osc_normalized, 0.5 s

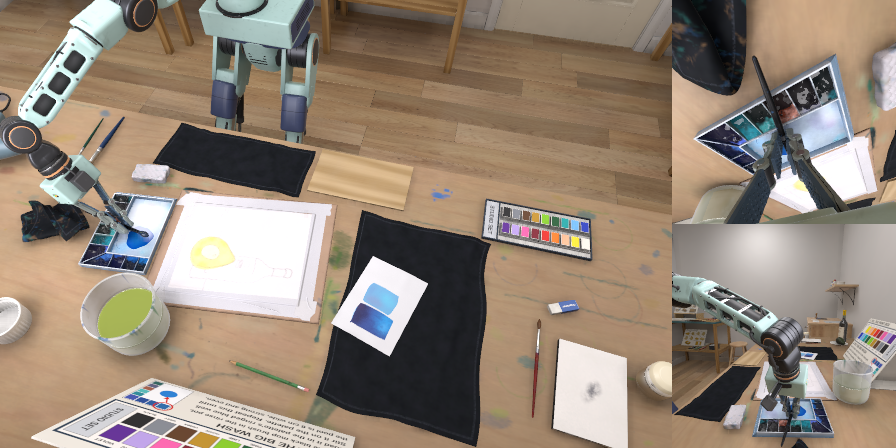R 717 -57 31, 5 43 -90, -99 12 0, 8. Base. Camera 1142 615 936, -52 -17 -84, -28 96 -2

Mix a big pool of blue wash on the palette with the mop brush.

[0.002, -0.002, -0.004, -0.005, -0.002, 0.012, 0.70, 0.000, 0.000, 0.000]
